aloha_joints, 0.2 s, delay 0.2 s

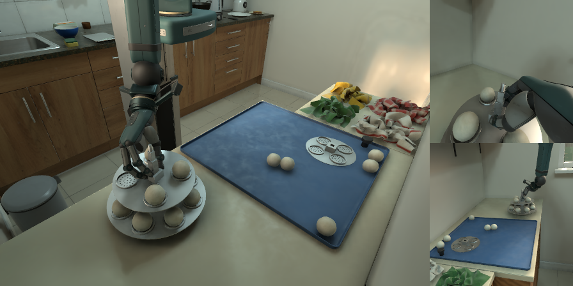R joints 60 56 113 -40 44, 376 -485 118, 54 -10 -84, -7 -100 7, 22, tips 14 26 125, 21 60 125, 4 66 125. Torso joints 827. Base. Camera 701 -770 494, -40 70 -59, 85 52 3
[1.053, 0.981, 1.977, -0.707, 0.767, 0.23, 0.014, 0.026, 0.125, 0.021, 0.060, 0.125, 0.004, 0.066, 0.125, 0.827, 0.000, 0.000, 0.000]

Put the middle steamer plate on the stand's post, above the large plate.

[1.051, 0.996, 1.961, -0.700, 0.757, 0.09, 0.014, 0.025, 0.125, 0.021, 0.061, 0.124, 0.004, 0.067, 0.125, 0.827, 0.000, 0.000, 0.000]
